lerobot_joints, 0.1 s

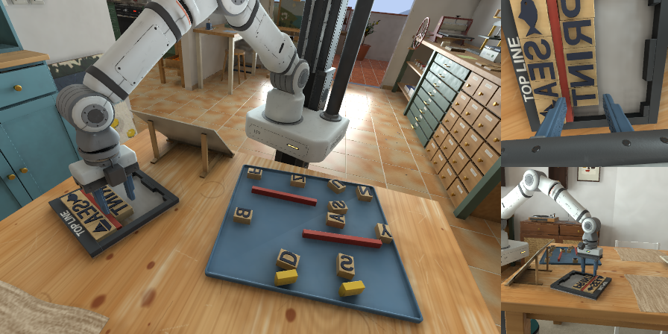R joints 6 50 77 0 53 87, 708 -64 52, 0 0 -100, -100 4 0, 49. Torso joints 422. Base. Camera 865 386 460, -68 -43 -59, -58 81 8
{"j1.pos": 5.5, "j2.pos": 49.9, "j3.pos": 76.6, "j4.pos": -0.3, "j5.pos": 53.3, "j6.pos": 86.8, "grip.pos": 45, "t1.pos": 421.6, "forward.pos": 0.0, "left.pos": 0.0, "turn_left.pos": 0.0}

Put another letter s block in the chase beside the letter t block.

{"j1.pos": 4.0, "j2.pos": 47.8, "j3.pos": 78.9, "j4.pos": -0.2, "j5.pos": 53.0, "j6.pos": 87.5, "grip.pos": 47, "t1.pos": 421.6, "forward.pos": 0.0, "left.pos": 0.0, "turn_left.pos": 0.0}
